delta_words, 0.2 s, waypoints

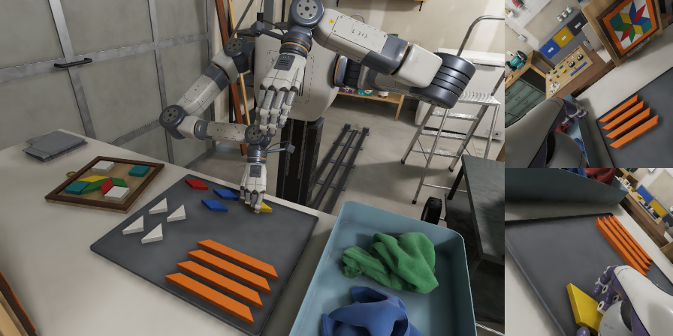R 35 597 755, 0 100 0, -9 0 -100, 30, tips 16 15 107, 16 78 107, 6 44 74, -10 40 66, -21 39 60. L 51 249 620, 0 100 0, 45 0 89, 96, tips 15 12 123, 21 -106 124, 4 -106 125, -13 -107 122, -28 -104 102. Base. Camera 608, 1 52 86, 100 -3 0

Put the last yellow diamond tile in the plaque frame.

R up 1 tipaway 0 close 25t501511499i501489500m500500499r500500500l500500500 L right 0 B500500500
